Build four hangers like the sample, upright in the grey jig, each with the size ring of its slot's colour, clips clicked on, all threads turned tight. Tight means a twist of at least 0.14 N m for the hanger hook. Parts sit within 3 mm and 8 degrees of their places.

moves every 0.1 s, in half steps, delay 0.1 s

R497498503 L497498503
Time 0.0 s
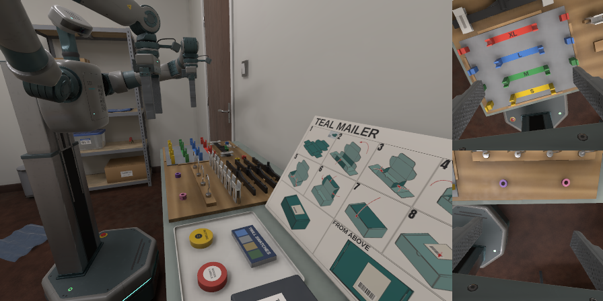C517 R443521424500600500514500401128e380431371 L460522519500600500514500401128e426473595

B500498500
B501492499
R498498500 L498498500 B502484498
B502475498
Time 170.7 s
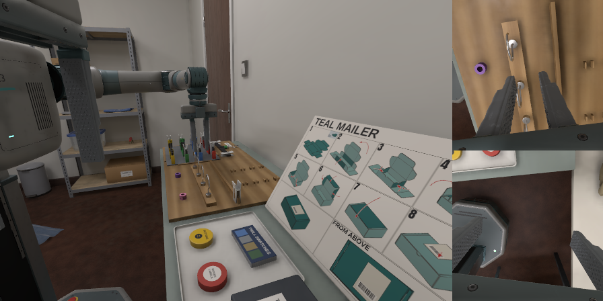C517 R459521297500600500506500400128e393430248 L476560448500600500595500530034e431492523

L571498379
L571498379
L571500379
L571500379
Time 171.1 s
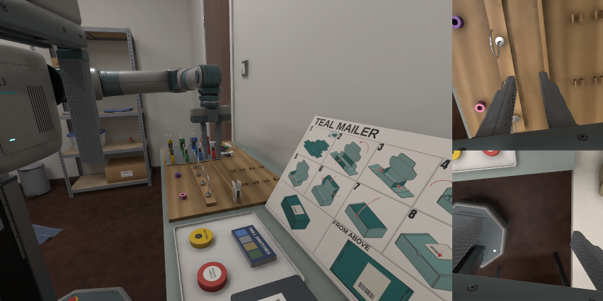C517 R459521296500600500506500400128e392432248 L488560427500600500595500530034e445492504

L569500382
L566502386
L559506398
L551510417
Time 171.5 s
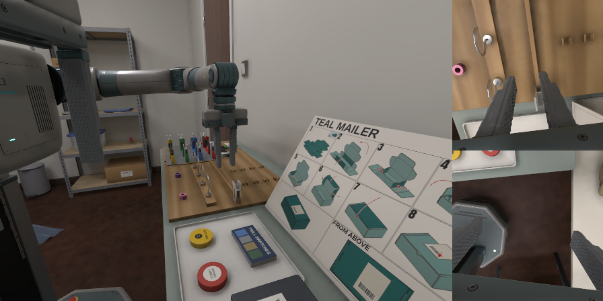C517 R459521296500600500506500400128e392432248 L500561407499600500595501530034e455493482

L536514441
L524514464
L511510483
L503506495
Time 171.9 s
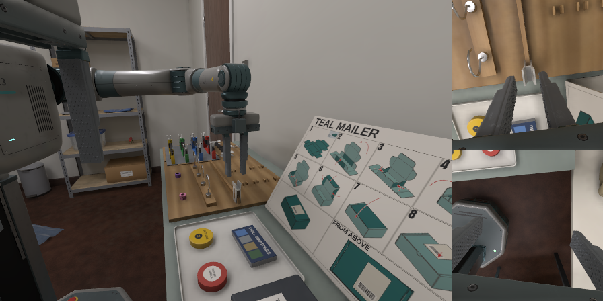C517 R459521296500600500506500400128e392432248 L506563397500600500595500530034e459494468

hold
L498500500
hold
hold
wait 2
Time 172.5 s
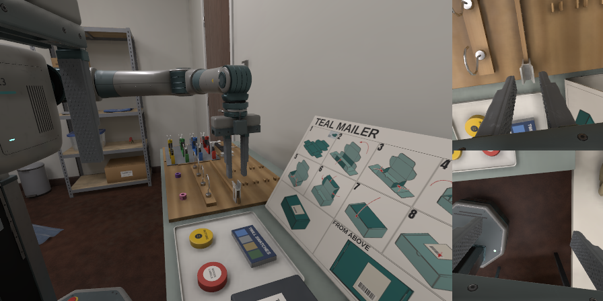C517 R459521296500600500506500400128e392432248 L507564396500600500595500530034e459495467

L497498505
hold
hold
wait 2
L498518502
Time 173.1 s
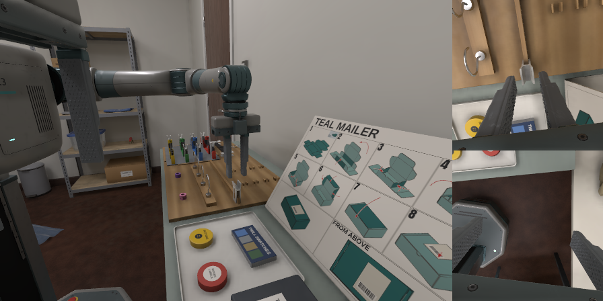C517 R459521296500600500506500400128e392432248 L507564396500600500595500530034e459495468

L498538502
L497550503
L498548502
L498534502
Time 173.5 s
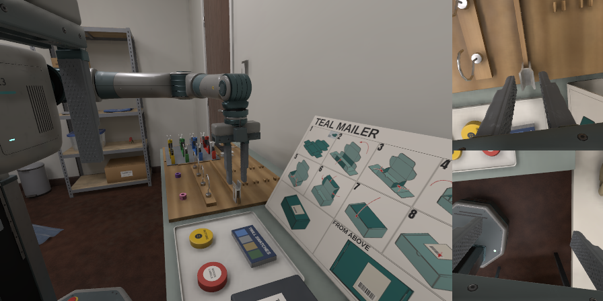C517 R459521296500600500506500400128e392432248 L507570397500600500595500530034e459498467

L497524503
L498510500
hold
L498500502
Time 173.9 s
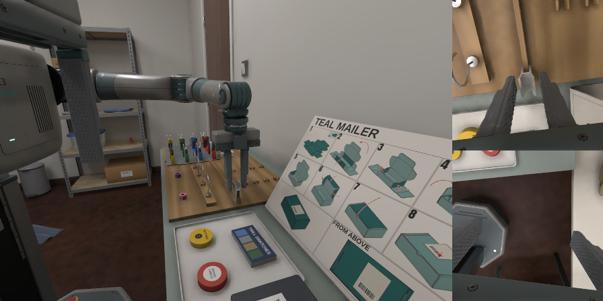C517 R459521296500600500506500400128e392432248 L507574397500600500595500530034e459501467

hold
L497500503500500500467
hold
hold
hold
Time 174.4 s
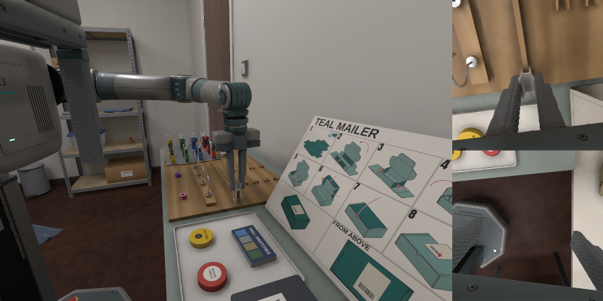C517 R459521296500600500506500400128e392432248 L507574397500600500595500530020e459501467

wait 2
L498478500
L497456503
L493424506
L487406513
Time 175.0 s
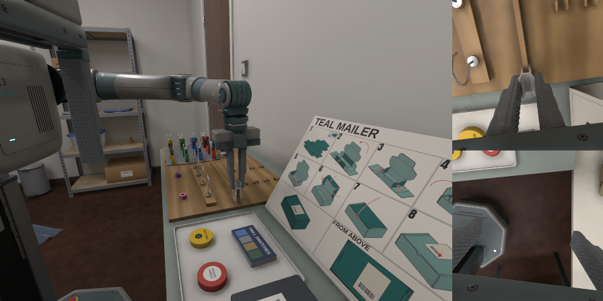C517 R459521296500600500506500400128e392432248 L507572397500600500595500530020e459499467

L471398535
L456402557
L437424582
L425446595
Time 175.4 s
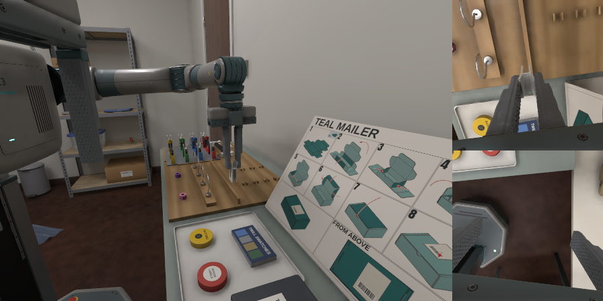C517 R459521296500600500506500400128e392432248 L503556401501600500595499530020e458491474

L417470605
L414484608
L412492610
L412494610
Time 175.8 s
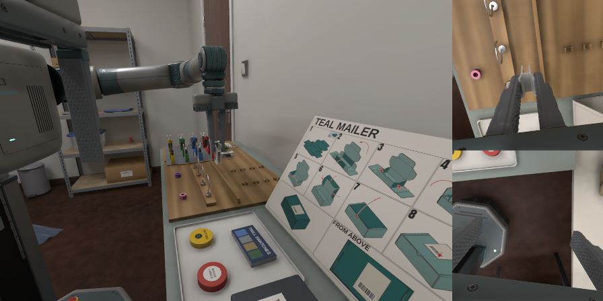C517 R459521296500600500506500400128e392432248 L491549417501600500595499530020e451487493

L412496610
L412496610
L412496610e419500605
L412496610e413500602
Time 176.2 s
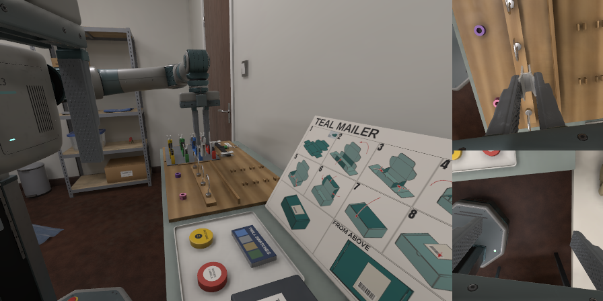C517 R459521296500600500506500400128e392432248 L477548435501600500595499530020e440488512

L412496610e405498598
L412496610
L412496610
L414494608
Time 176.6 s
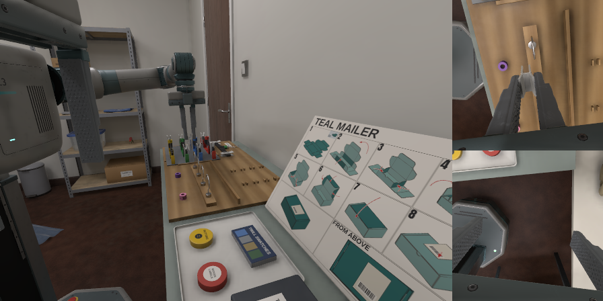C517 R459522297500600500506500400128e392432248 L462548453501600500595499530020e424488529

L414496608
L414498608
L417506605
L422514598
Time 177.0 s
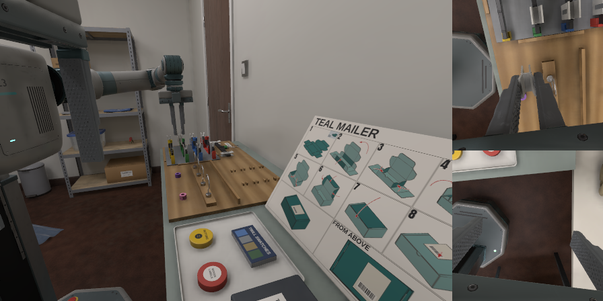C517 R459521297500600500506500400128e392432248 L448547471501600500595499530020e403489543

L436530578e394516541
L452540558e418510527
L469542536e448510516
L484538518
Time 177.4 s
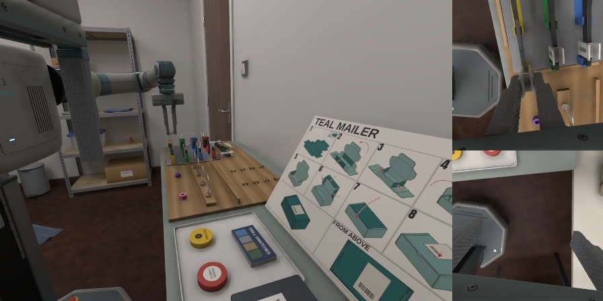C517 R459521297500600500506500400128e392432248 L437551486500600500595500530020e384492551

L493524506
hold
hold
hold
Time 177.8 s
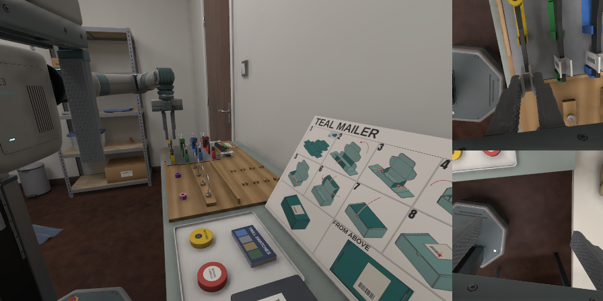C517 R459521297500600500506500400128e392432249 L435556488500600500595500530020e380494552

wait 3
L498498498
hold
hold
L500504498
L499512496
L500520498
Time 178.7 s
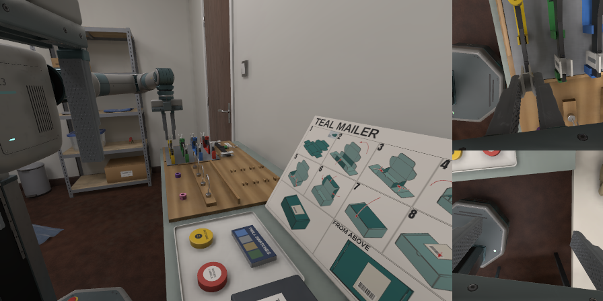C517 R459521297500600500506500400128e392432249 L435557488500600500595500530020e380494552

L500526498
L498534500
L498540498
L498542498
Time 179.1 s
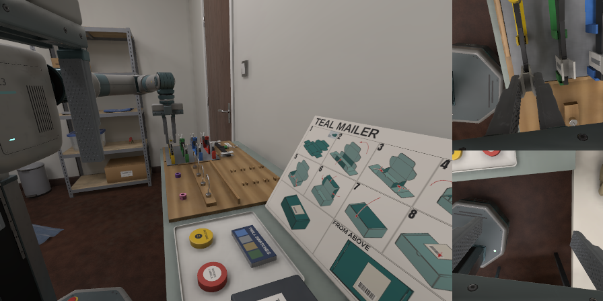C517 R459521297500600500506500400128e392432249 L436562488500600500595500530020e381495552

L498540498
L498534500
L498526498
L496522501
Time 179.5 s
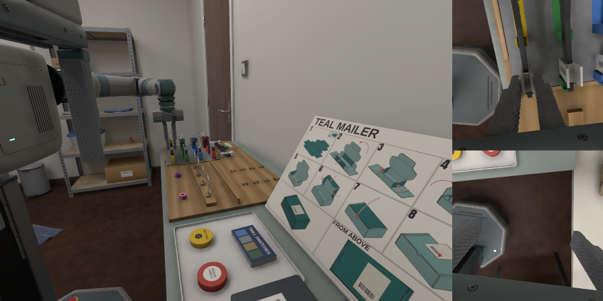C517 R459521297500600500506500400128e392432248 L436568488500600500595500530020e381497552

L494522501
L495524503
L493530504
L493532506
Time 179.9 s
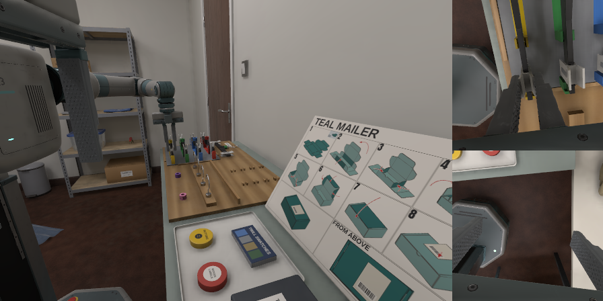C517 R459521296500600500506500400128e392432249 L435570488501600500595499530020e380498552

hold
hold
hold
L494516501
L496504501499500504514
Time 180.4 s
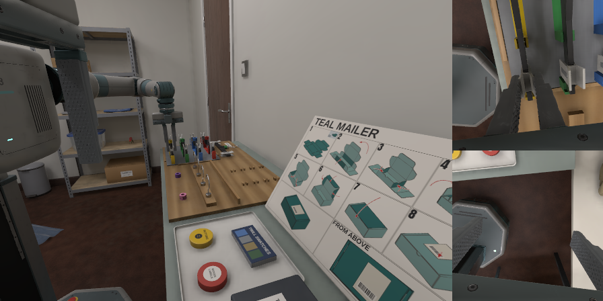C517 R459522296500600500506500400128e393432249 L435570488502600500595498530020e380498552

L498502498
hold
hold
L496490499
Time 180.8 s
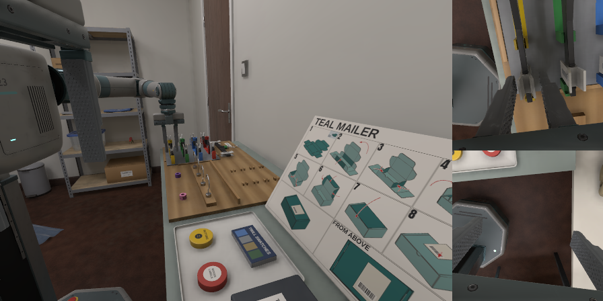C517 R460521297500600500506500400128e393432249 L436571488499600500595501530034e381499552

L498478498
L500458500
L503432497
L510414490
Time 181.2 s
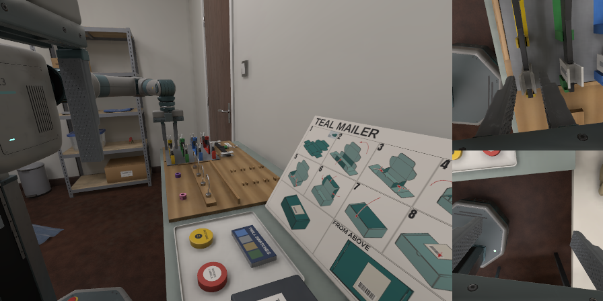C517 R459521297500600500506500400128e392432248 L435567488500600500595500530034e380498552

L531424466e559472480
L558448441502500500489e599474467
L583482422
L591506413
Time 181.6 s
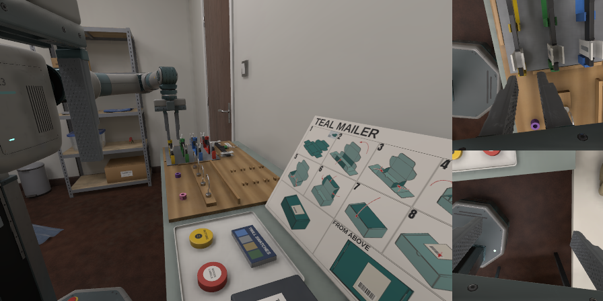C517 R459521297500600500506500400128e392432249 L442555482500600500595500530023e388493550

L591518415
L584522419
L574520430
L562516441
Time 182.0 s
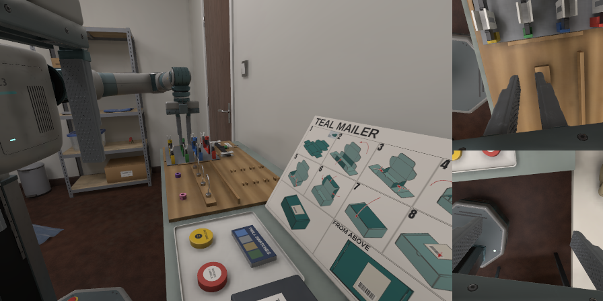C517 R460521297500600500506500400128e392432249 L457558468499600501595501530023e409494540

L547512454
L532508468
L516504482
hold
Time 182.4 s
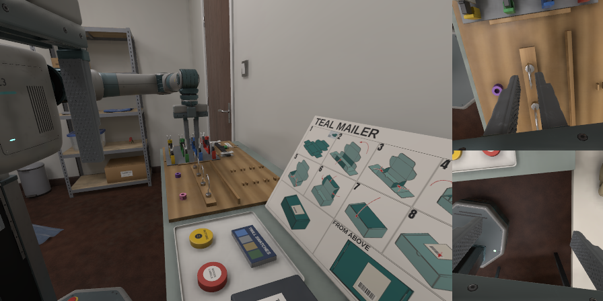C517 R459521296500600500506500400128e392432248 L465560460499600501595500530023e420495532

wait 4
L498500502
hold
hold
L497518503
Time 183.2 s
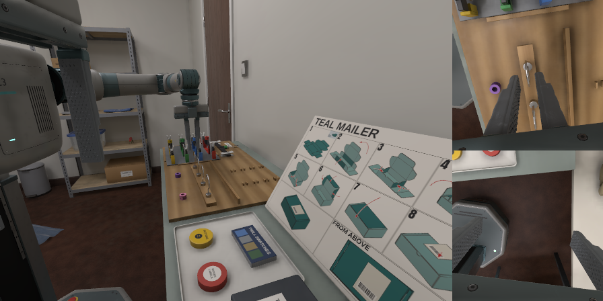C517 R459521297500600500506500400128e392432248 L466561460500600501595500530023e421495532

L498538502e498512502
L498558502
L498566502
L498562502
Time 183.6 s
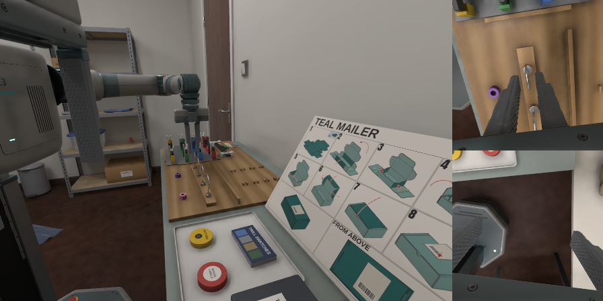C517 R459521297500600500506500400128e392432248 L466566460500600501595500530023e421497532

L498554500
L498538500
L498524500
L498512500
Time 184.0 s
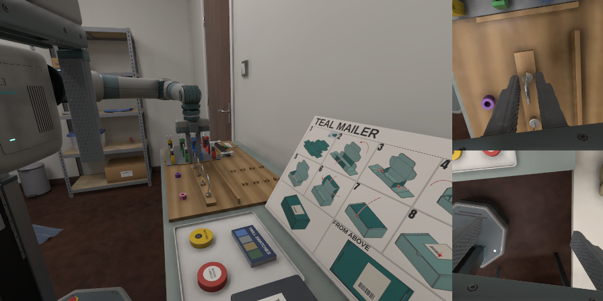C517 R459521297500600500506500400128e392432248 L466575460500600501595500530023e421502532

hold
hold
hold
L498498500498500498478
hold
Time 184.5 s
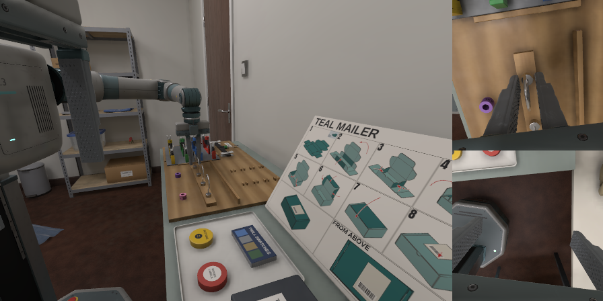C517 R459521297500600500506500400128e392432248 L466577460500600501595500530023e421503532

hold
L498500500500500500500
hold
hold
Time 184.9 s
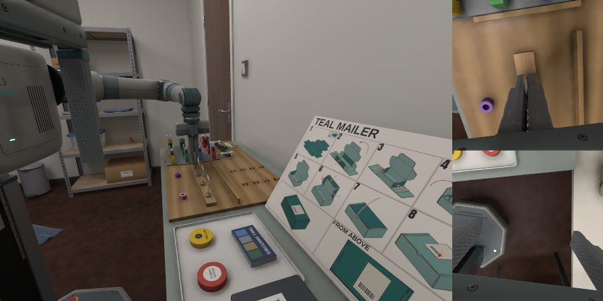C517 R459521297500600500506500400128e392432248 L466577460500600500595500530003e420503532

hold
L498480498
L498458500
L498428509
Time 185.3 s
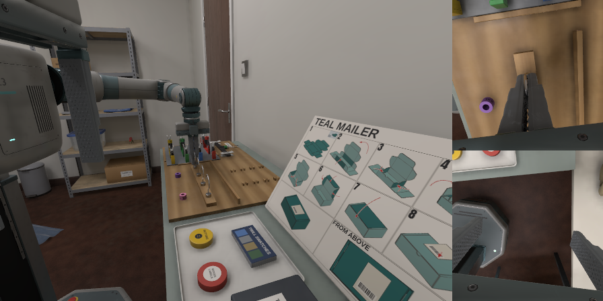C517 R459521297500600500506500400128e392432248 L466577460500600500595500530003e420503532

L499410521
L501404549
L503412577
L504434606e436466543
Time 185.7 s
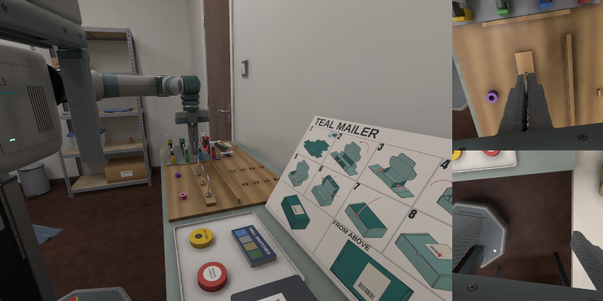C517 R459521296500600500506500400128e392432248 L466564463501600500595500530003e418497534

L505458622
L507478630
L508490634
L508494634
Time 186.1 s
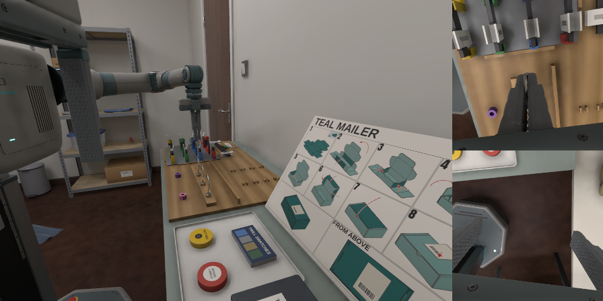C517 R459521297500600500506500400128e392432248 L467555482500600499595500530003e406493542

L507496636
L506496634
L506496634
L507496630e458498516
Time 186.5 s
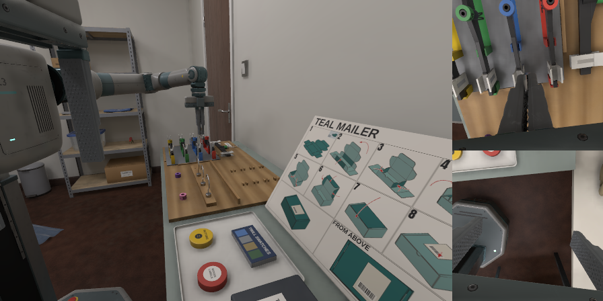C517 R459521297500600500506500400128e392432248 L469555504500600499595500530003e395494547

L507496621e470494511
L506496607
L504496589
L503496567
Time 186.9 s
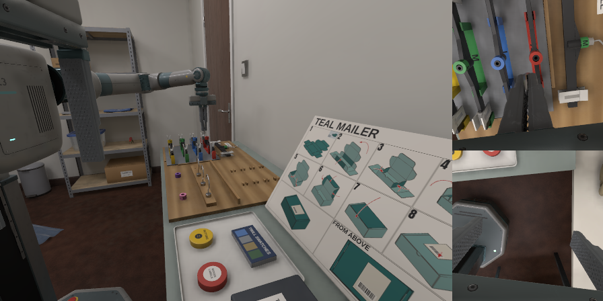C517 R459521297500600500506500400128e392432248 L470554525500600499595500530003e389493550

L500496545
L500498525
hold
hold
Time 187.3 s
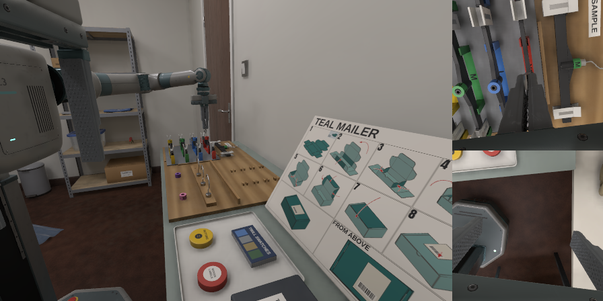C517 R459521297500600500506500400128e392432248 L471554535500600499595500530003e387493550

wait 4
L499496496
hold
hold
hold
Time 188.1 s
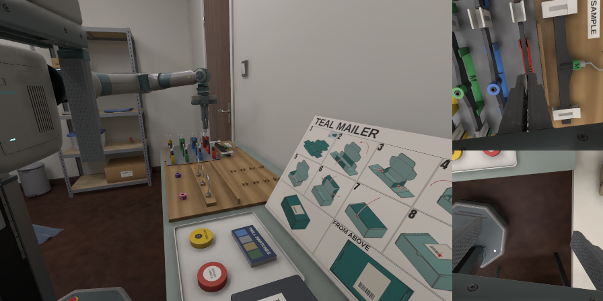C517 R459521297500600500506500400128e392432248 L471554535500600500595500530003e387493550

hold
L501500487
L505504476
L505506470
L504506474
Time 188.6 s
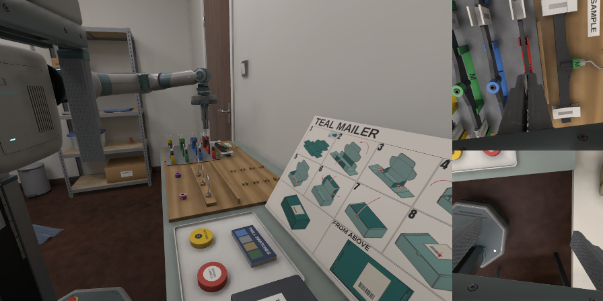C517 R459521297500600500506500400128e392432248 L471554534500600500595500530003e388493550

L502506483
L500506492
L499508496
L498508498
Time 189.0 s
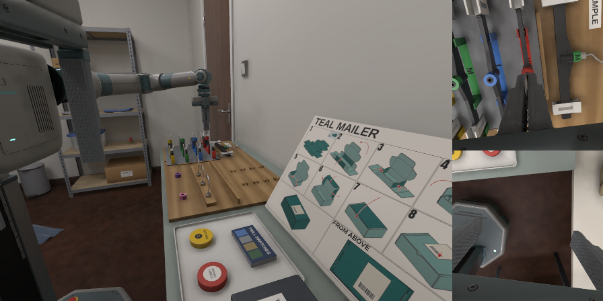C517 R459521297500600500506500400128e392432248 L472556530500600500595500530003e389494550

L498508498
L498506498
hold
hold
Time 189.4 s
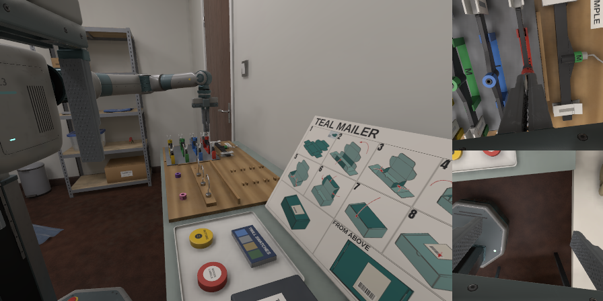C517 R459521297500600500506500400128e392432248 L472558530500600500595500530003e389494550

L500498498500540500500
L500498498500580500500
L500498498500612500500
L500498498500622500500e503498497
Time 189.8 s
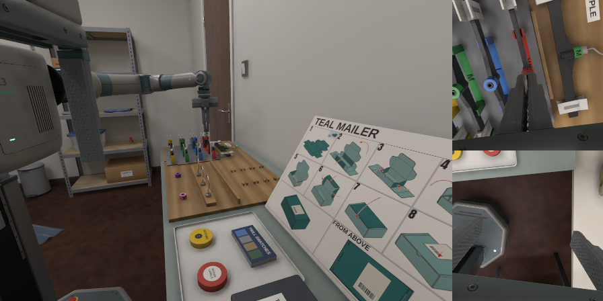C517 R459521297500600500506500400128e392432248 L472558530500600500599500513003e389495550

L500498498500624500500
L500498498500626500500
L500498498500626500500
L499498496500626500500
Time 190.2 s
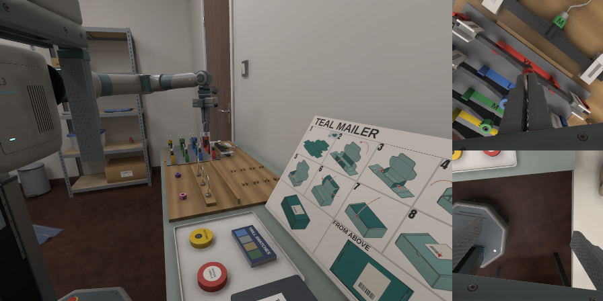C517 R459521297500600500506500400128e392432248 L472558530500600500584500445003e390494549

L497498497500624500500e502498498
L497498497500620498500
L497498497500600498500
L498498498500574500540
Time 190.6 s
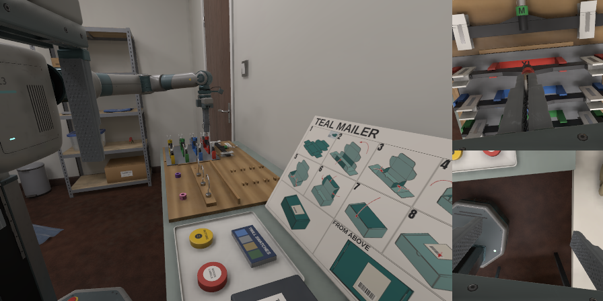C517 R459521297500600500506500400128e392431248 L473558530500600500527500404003e390494549

L498498498500544500540
L500498498500520500538
hold
L498496498500494500500
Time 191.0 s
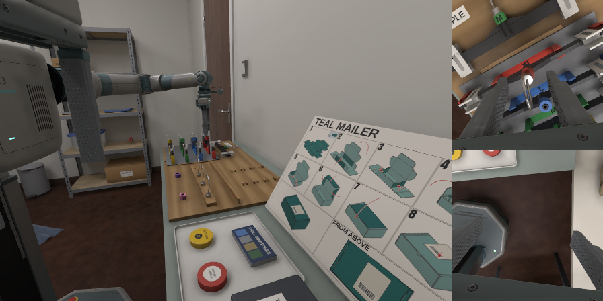C517 R459521297500600500506500400128e392431248 L473558530500600500493500400056e390495549

L498496500500456500500
L498496500500414500500
Re503500503 L498498500500382500500e502496500
L498498500500370500500
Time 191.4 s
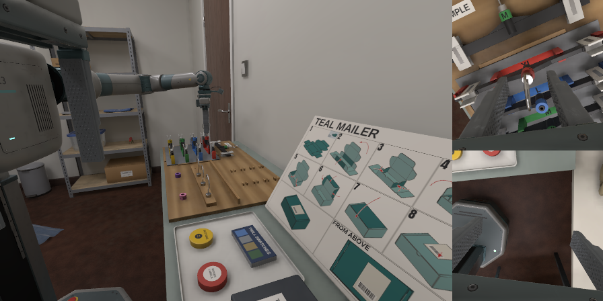C517 R459521297500600500506500400128e392431248 L473558530500600500513500401056e390495549

L496498501500366500500
L496498501500366500500
L496498499500366500500
L498498498500366498500
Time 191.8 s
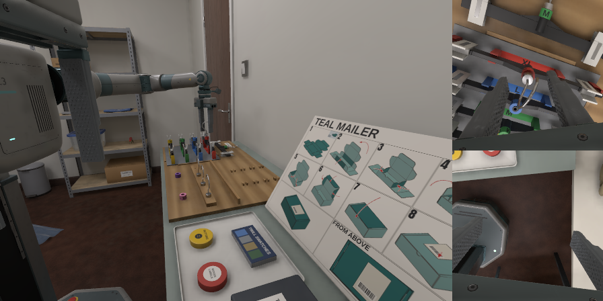C517 R459521297500600500506500400128e392431249 L472558530500600500578500437056e390494549

Re505500503 L496498499500366498500e502496500
L496498499500366500500
L496498499500366500500
L498498498500364500500
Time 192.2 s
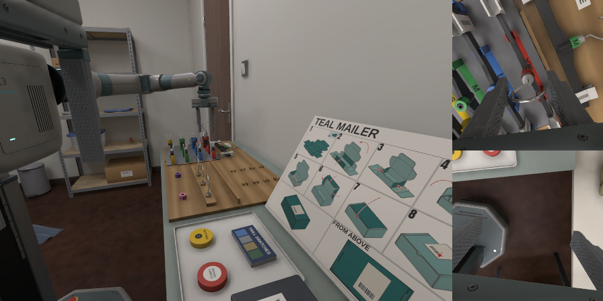C517 R459521297500600500506500400128e392431249 L472558530500600500600500509056e389494550

L498498498500364498500
L498498498500366498500
L498498498500366500500e502498498
L497498497500366500500
